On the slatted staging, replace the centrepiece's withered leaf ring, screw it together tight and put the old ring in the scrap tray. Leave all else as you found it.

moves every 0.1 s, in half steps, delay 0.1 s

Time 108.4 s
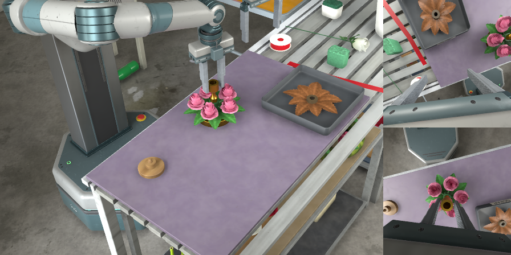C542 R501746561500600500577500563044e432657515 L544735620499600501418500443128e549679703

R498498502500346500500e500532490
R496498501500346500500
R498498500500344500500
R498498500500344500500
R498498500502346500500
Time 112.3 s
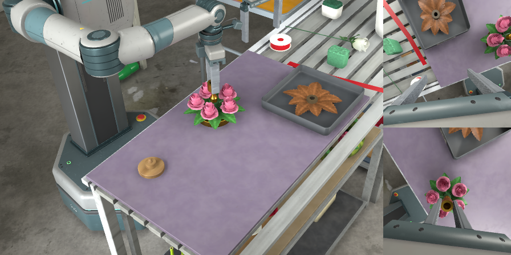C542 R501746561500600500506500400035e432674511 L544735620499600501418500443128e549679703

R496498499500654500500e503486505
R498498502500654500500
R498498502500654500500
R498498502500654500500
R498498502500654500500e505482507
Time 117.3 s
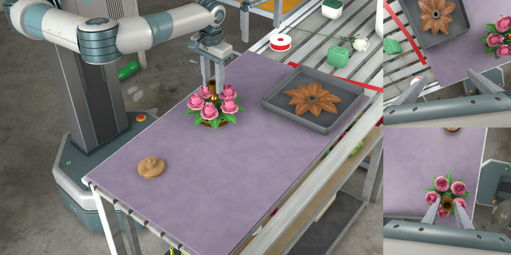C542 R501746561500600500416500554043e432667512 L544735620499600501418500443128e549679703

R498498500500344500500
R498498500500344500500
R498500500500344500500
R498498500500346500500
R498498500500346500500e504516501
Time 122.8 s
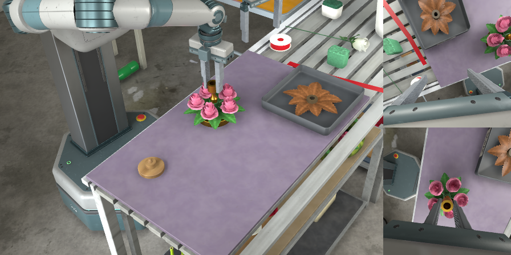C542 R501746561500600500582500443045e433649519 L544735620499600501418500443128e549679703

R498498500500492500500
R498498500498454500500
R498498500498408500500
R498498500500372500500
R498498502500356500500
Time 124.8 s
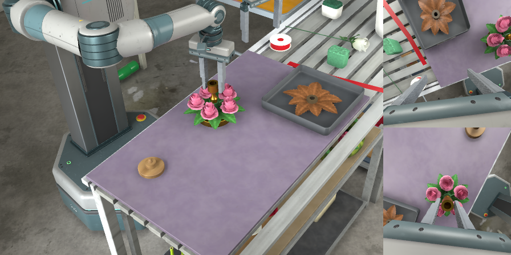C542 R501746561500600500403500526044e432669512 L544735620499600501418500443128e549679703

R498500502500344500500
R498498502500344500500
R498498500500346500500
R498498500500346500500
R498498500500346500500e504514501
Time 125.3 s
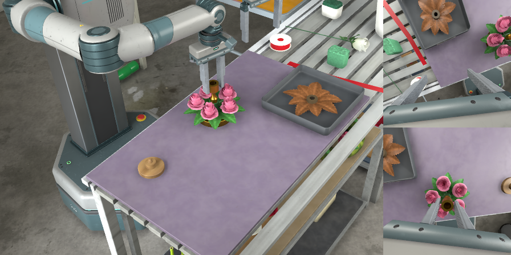C542 R501746561500600500429500429044e432673511 L544735620499600500418500443128e549679703

R498498500500346500500
R498498500500346500500
R496498499500344500500
R498498500500352500500
R498498502500392500500
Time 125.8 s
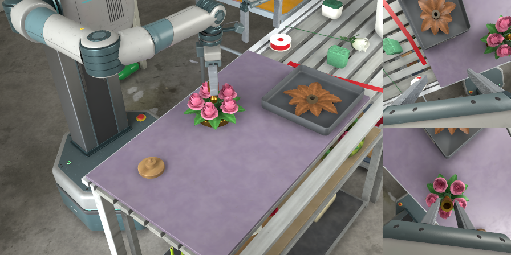C542 R501746561500600500533500406044e432675511 L544735620499600501418500443128e549679703

R498498502500436500500
hold
R498498500498490500460
R498498500500498500460
R496498499500500500462
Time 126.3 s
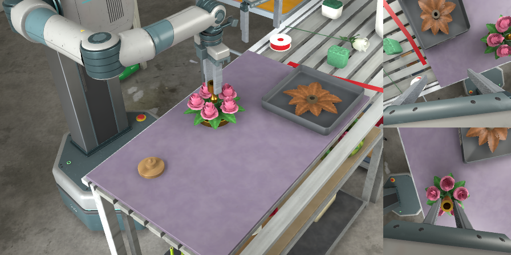C542 R501746561500600500551500414035e433676511 L544735620499600501418500443128e549679703

hold
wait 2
R498498500500546500500
R498498500500590500500e500488502
R498498500500626500500
R498498500498642500500
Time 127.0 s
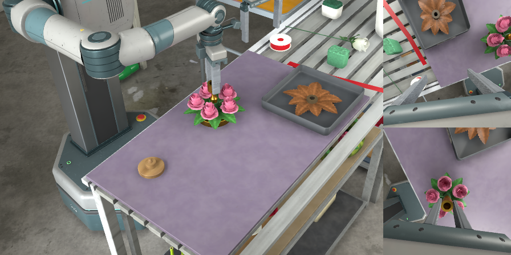C542 R501746561500600500517500401035e432674511 L544735620499600501418500443128e549679703

R498498500498648500500
R498498500498650500500
R498498502498650500500
R496498501500650500500
R498498502500650500500
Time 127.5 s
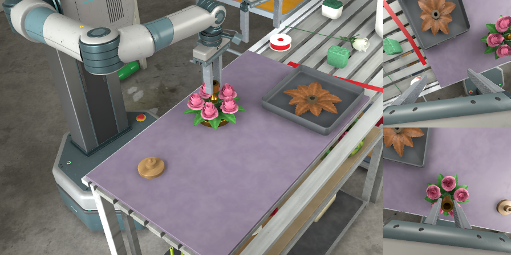C542 R501746561499600500426500433035e432672511 L544735620499600501418500443128e549679703

R498498502500650500500
R498498502500650500500e501480504
R498498502500650500500
R498498502500650500500
R500498502500650500500
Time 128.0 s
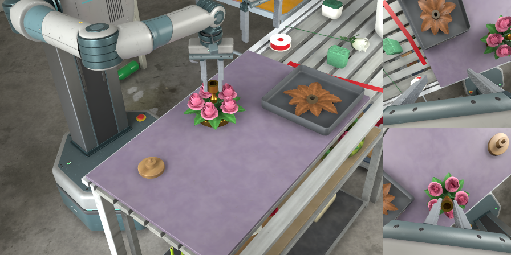C542 R501746561500600501404500527035e432669512 L544735620499600501418500443128e549679703

R500498502500650500500
R500498502500650500500
R500498502500650500500
R502498502500650500500
R502498502500650500500e506476511
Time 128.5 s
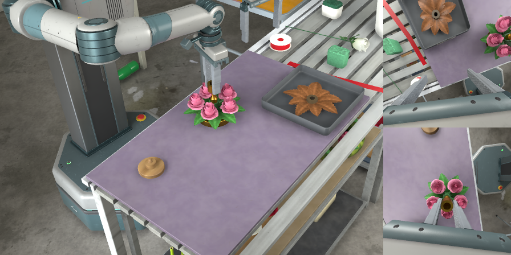C542 R500746561500600500472500596035e432665512 L543735620499600501418500443128e549679703

R502498500500650500500
R502498500500652500500
R502498500500652500500
R502498500500652500500
R502498498500650500500e505470515
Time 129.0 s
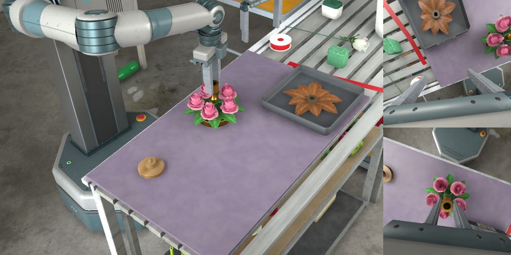C542 R500746561500600500567500575035e432660514 L544735620499600501418500443128e549679703

R500498498500650500500
R500498498500642500500
R500498498500606500500
hold
R500498498500528500500
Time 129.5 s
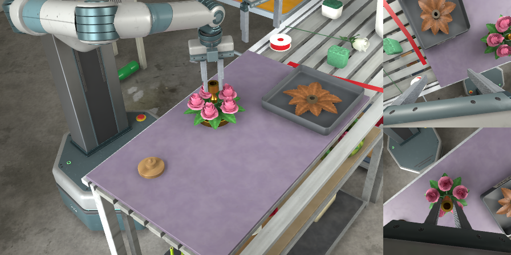C542 R501747562500600500600500502035e432655516 L544735620499600501418500443128e549679703

hold
hold
hold
R498498498500500500516
hold
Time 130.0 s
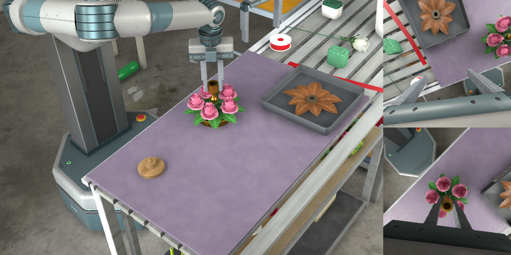C542 R501746561500600500600500497046e432654517 L544735620499600501418500443128e549679703

hold
hold
R498492500500500500540
R498466500498500500540
R496436501498500500540
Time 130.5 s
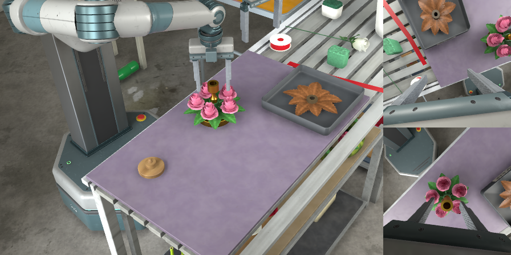C542 R501745561500600500600500497091e432654517 L544735620499600501418500443128e549679703

R485406503500500500538
R470390506
R443394510
R421408516
R410430518500500500500
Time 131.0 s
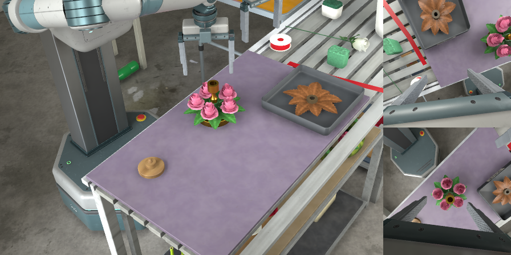C542 R494727563500600500600500497128e425642516 L544735620499600500418500443128e549679703

R419448518
R442468512
R466482505
hold
hold
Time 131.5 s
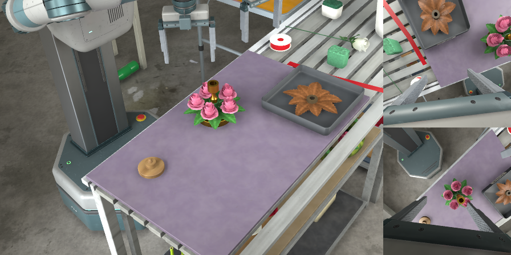C542 R484720565500600500600500497128e418636513 L544735620499600500418500443128e549679703

hold
hold
hold
hold
hold
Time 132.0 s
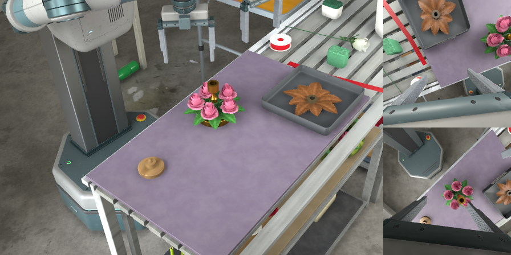C542 R484720565500600500600500497128e418636513 L544735620499600501418500443128e549679703

hold
hold
hold
hold
hold
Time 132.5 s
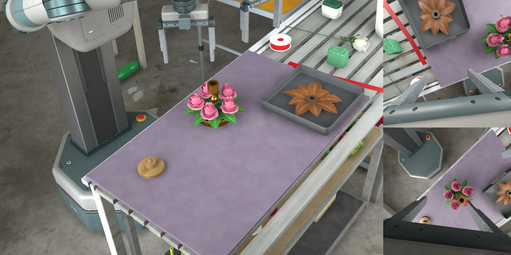C542 R484720565500600500600500497128e418636513 L544735620499600501418500443128e549679703

done
